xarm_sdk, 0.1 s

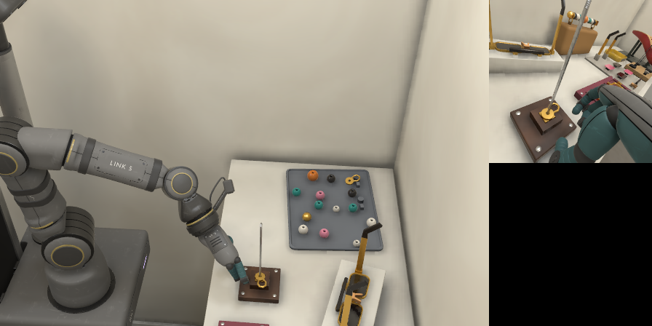R 426 -66 867, 37 16 -92, 40 -91 0, 25, tips 13 13 91, 13 65 92, 5 37 62. Base. Camera 489 -868 1824, -6 76 -65, 100 7 0
arm.set_servo_cartesian([425.9, -65.8, 867.4, 179.9, -23.5, 23.9])
arm.set_gripper_position(266)
arm.move_thumb(12.9, 13.2, 90.6)
arm.move_index(13.2, 65.3, 91.6)
arm.move_middle(5.5, 36.8, 61.9)
base.move(0.0, 0.0, 0.0)

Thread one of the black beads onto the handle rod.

arm.set_servo_cartesian([417.4, -16.0, 880.9, 180.7, -24.2, 34.9])
arm.set_gripper_position(270)
arm.move_thumb(12.9, 13.3, 90.6)
arm.move_index(13.5, 65.4, 91.7)
arm.move_middle(5.5, 36.9, 61.7)
base.move(0.1, 0.1, 0.0)
